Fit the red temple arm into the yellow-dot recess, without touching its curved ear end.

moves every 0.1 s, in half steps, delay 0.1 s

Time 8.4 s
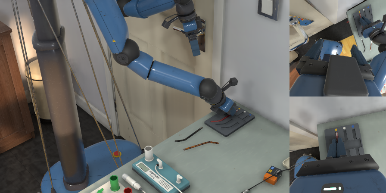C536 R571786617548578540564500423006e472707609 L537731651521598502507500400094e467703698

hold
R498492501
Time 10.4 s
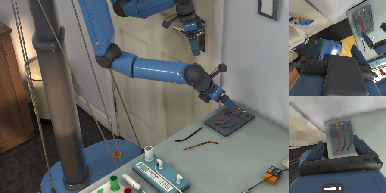C536 R559764607548578540564500423093e456711611 L537731651521598502507500400094e467703698

hold
hold
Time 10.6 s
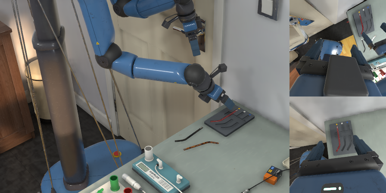C536 R559764607548578540564500423093e456711611 L537731651521598502507500400094e467703698

done
